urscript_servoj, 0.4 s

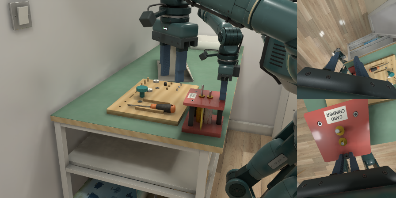R joints 103 13 -99 123 -82 78 114, 275 8 931, 0 0 -100, -10 -100 0, 18. L joints 130 63 -109 98 -70 105 78, 423 345 1105, 0 -1 -100, 69 -73 0, 46. Torso joints 356. Base. Camera 351 989 1310, 18 -90 -39, -98 -20 1
servoj([1.8039, 0.2204, -1.7302, 2.1455, -1.4348, 1.3570, 1.9879]) # right
rq_move(214) # right
servoj([2.2725, 1.0940, -1.8948, 1.7091, -1.2131, 1.8267, 1.3686]) # left
rq_move(148) # left
set_torso([0.356])
set_base([0.000, 0.000, 0.0000])

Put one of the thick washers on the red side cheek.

servoj([1.7979, 0.2223, -1.7375, 2.1359, -1.4426, 1.3547, 1.9762]) # right
rq_move(230) # right
set_base([0.000, 0.000, 0.0001])
